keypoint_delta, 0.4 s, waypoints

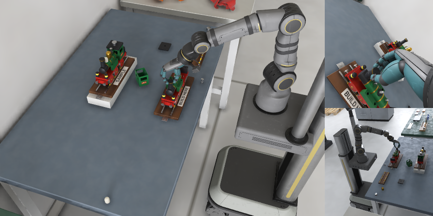R 25 907 979, 0 100 0, -100 0 9, 15, tips 12 25 104, 20 53 105, 4 54 105. Base. Camera 1061, -1 74 68, 100 1 0

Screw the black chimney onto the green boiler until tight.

R500500500485500498516500502t504525489i498488495m500486494 B500500500
